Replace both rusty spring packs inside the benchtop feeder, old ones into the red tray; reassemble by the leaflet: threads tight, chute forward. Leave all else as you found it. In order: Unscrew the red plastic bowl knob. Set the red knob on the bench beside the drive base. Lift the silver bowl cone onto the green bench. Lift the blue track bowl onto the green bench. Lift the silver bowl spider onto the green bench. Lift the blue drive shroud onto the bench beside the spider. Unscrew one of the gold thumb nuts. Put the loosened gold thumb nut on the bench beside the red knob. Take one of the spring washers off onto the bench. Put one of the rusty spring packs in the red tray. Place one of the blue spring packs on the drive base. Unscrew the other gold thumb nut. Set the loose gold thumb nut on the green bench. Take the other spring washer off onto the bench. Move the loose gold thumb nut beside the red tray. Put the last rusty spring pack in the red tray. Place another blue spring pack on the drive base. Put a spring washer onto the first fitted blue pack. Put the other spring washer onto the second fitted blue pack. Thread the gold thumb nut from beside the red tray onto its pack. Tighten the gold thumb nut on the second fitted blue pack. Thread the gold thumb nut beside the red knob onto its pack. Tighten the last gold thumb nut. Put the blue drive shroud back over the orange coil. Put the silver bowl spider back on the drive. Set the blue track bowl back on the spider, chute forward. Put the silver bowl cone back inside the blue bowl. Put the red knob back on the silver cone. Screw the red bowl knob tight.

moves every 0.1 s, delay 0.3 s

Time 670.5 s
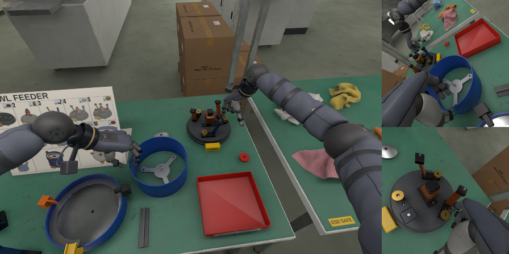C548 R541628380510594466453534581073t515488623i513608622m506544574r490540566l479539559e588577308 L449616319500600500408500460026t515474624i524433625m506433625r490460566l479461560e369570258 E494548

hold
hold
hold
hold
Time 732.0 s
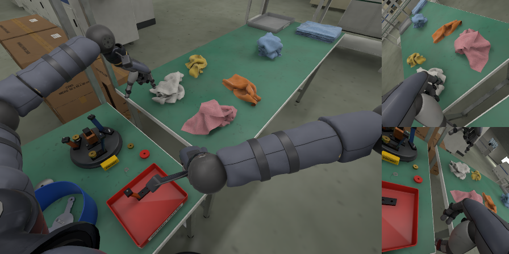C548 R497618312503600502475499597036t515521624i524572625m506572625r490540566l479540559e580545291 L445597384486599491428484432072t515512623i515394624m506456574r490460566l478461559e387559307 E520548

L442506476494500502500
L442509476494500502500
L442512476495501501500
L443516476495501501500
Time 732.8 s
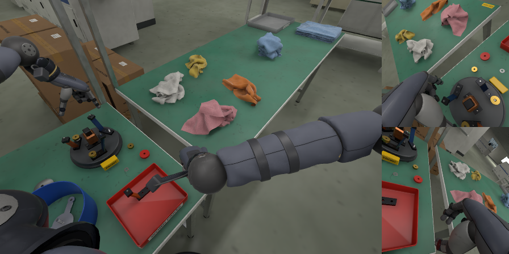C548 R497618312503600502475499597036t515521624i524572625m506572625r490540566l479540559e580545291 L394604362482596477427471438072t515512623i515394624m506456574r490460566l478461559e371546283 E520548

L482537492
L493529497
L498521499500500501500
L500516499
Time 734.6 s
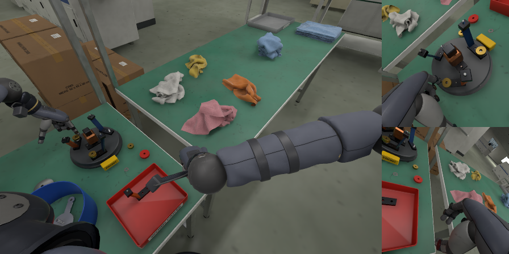C548 R497618311503600502475499597036t515521624i524572625m506572625r490540566l479540559e580545291 L370628354480594472428466440073t515512623i514393623m506456574r490460566l478461559e371547283 E520548

L507500486i504504502
L513500486i507504503
L518500489t501500500i508502502e497500494
L518499496i507496500e499504498
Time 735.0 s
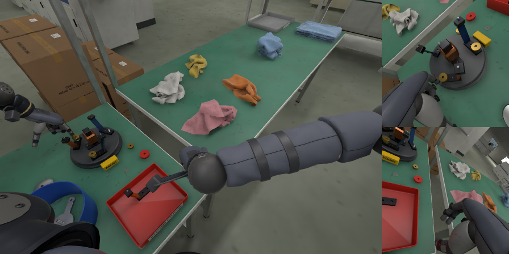C548 R498618311503600502475499597036t515521624i524572625m506572625r490540566l479540559e580545291 L369628350479594472429466438072t514512623i510393622m506456574r490460566l478461559e370543279 E520548

L515499506i503495499e501504504
L509501509i500495498
L503501512i498497499
L497499512i498497499
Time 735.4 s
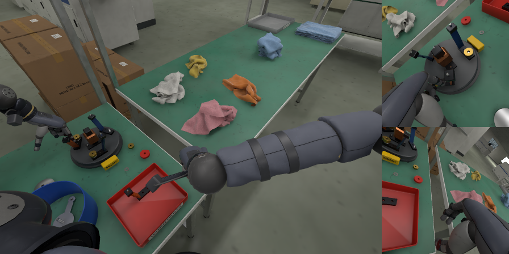C548 R497618312503600502475498597036t515521624i524572625m506572625r490540566l479540559e579545292 L374628348479594472428466439070t515512623i518398625m506456574r490460566l478461559e369543278 E520548

L493499512i498496499
L488499511i497498499
L485500506i496501500
L483500499i495502501
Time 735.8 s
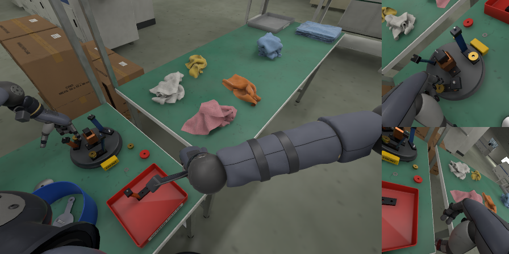C548 R497618312503600502475498597036t515521624i524572625m506572625r490540566l479540559e580546291 L375628352479594471427466440072t515512623i520393624m506456574r490460566l478461559e370547282 E520548

L486500492i495505501
L492500486i497506502
L499499483
L506499484i502505502
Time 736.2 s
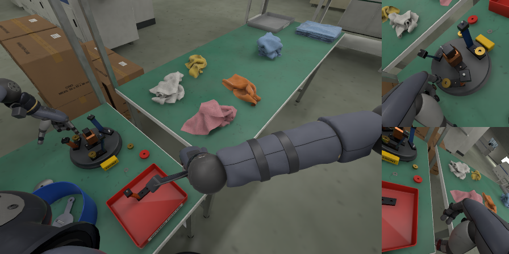C548 R497618311503600502475499597036t515521624i524572625m506572625r490540566l479540559e580546291 L370628354480594472428466440074t515512623i514390622m506456574r490460566l478461559e370547282 E520548

L513500486i504505502
L519500490i505500501
L517499500i504495499
L514500509i503493499
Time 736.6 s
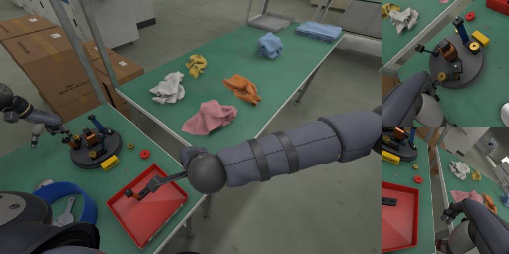C548 R498618311503600502475499597036t515521624i524572625m506572625r490540566l479540559e580546291 L370628349479594472429466439069t515512623i511400625m506456574r490460566l478461559e369543277 E520548

L509500515500501499500i502491497
L502499517i500490496
L494499516i499489496
L488499512
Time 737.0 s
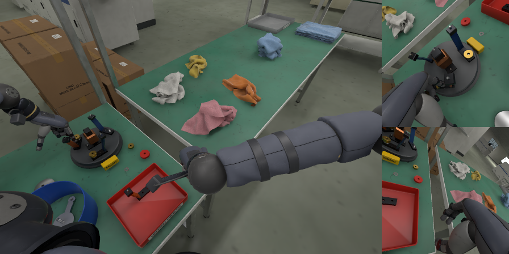C548 R497618312503600502475498597036t515521624i524572625m506572625r490540566l479540559e580546291 L375629349479593471428465440068t515512623i518402626m506456574r490460566l478461559e369545280 E520548

L485500504i497498499
L485500498i497503501
L489500491i498505502
L494500487i499506503
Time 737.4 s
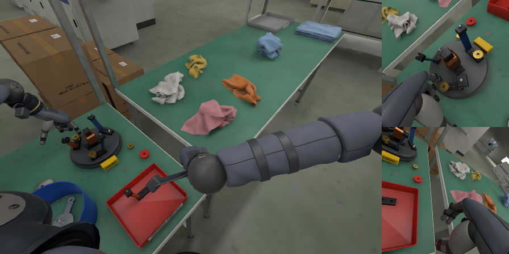C548 R497618312503600502475499597036t515521624i524572625m506572625r490540566l479540559e580546291 L373628354480594472427466440074t515512623i518390622m506456574r490460566l478461559e371548283 E520548

L500500484i501508503
L506500483i504509504
L513499486
L518499491i506499500
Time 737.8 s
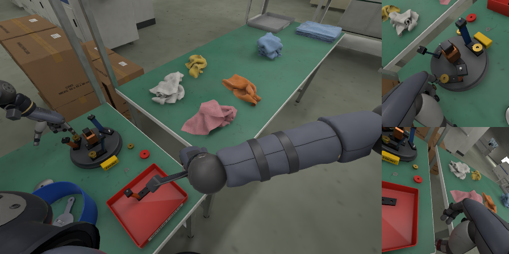C548 R497618311503600502475499597036t515521624i524572625m506572625r490540566l479540559e580546291 L369628351479594472428466439073t515512623i511391622m506456574r490460566l478461559e370545280 E520548

L516499501i503496499
L515500508i502494498
L511501515i500493498
L506500520i498492497
